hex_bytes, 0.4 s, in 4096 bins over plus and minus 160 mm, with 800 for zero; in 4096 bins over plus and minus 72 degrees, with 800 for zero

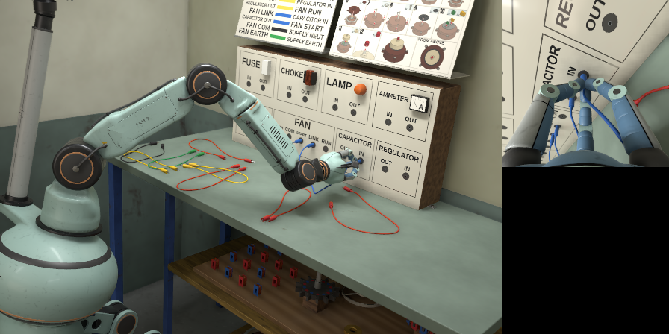R 342 544 1612, 71 7 70, -11 99 2, 0, tips 0 -8 147, 6 4 147, -7 5 147. Base. Camera 630, 2 34 94, 100 -7 0

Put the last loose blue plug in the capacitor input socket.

807805830800800800F1D8008317E47BC7D47CA8377DE7D8800800800
